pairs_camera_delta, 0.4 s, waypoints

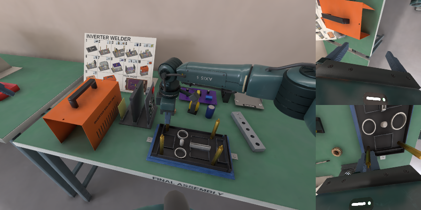R 39 54 574, 0 76 65, -16 64 -75, 13. L -377 22 328, 6 41 91, -26 89 -38, 110. Base. Head 6 41. Camera 1297, 0 -76 -65

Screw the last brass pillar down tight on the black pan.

R: position x=+0 y=-1 z=+0 rotation rx=-0.1 ry=-0.1 rz=-0.1 grip=+15 | L: position x=+0 y=+0 z=+0 rotation rx=-0.4 ry=+0.0 rz=+0.0 | base forward=+0 left=+0 turn_left=+0.0
